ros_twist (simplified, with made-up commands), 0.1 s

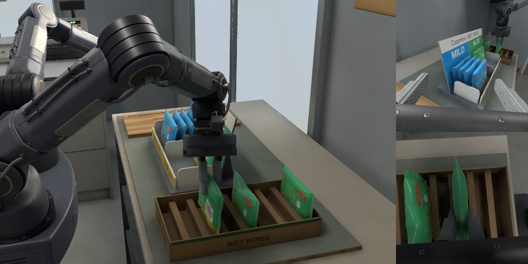R 472 -173 115, -9 -37 -93, -100 1 9, 16. L 441 456 203, 46 -87 -19, -88 -47 0, 110. Base. Camera 234 -1009 611, 23 90 -38, 97 -25 -2

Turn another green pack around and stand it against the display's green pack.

right_twist: {linear: {x: -0.002, y: 0.007, z: 0.230}, angular: {x: -0.03, y: -0.21, z: -0.01}}
right_gripper: {position: 0.015}
left_twist: {linear: {x: 0.000, y: 0.000, z: 0.000}, angular: {x: 0.00, y: 0.00, z: 0.00}}
left_gripper: {position: 0.110}
cmd_vel: {linear: {x: 0.000, y: 0.000}, angular: {z: 0.00}}
